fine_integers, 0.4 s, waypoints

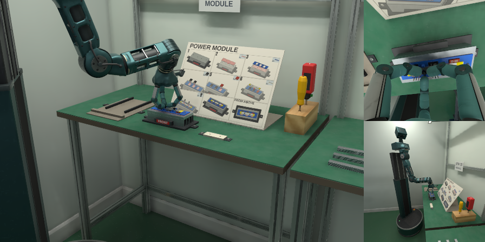R 418 170 858, -1 2 -100, 5 -100 -2, 13, tips 0 -15 137, 13 7 136, -13 7 137. Base. Camera 159 -1182 1303, 22 91 -34, 97 -24 -1
41789,16992,85783,-31234,-729,98,1308,0,-1499,13670,1260,728,13622,-1297,749,13669,0,0,0

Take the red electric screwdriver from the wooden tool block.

41742,16983,86302,-31234,-730,101,1552,0,-1594,13666,1391,814,13629,-1432,838,13674,-8,-1,-6
